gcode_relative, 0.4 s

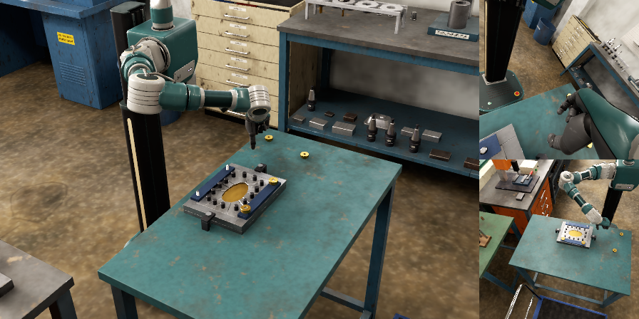R 452 -121 97, 0 0 -100, -47 88 0, 24, tips 14 20 124, 15 74 125, 6 43 74, -10 40 66, -21 39 59. Base. Camera 1163 -1477 993, -41 74 -53, 88 48 -3

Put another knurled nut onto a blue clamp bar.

G91 G1 X-12.9 Y91.7 Z-0.8 A0.2 B-0.4 C33.1 S24.2
M100 (base) -0.3 0.1 0.0
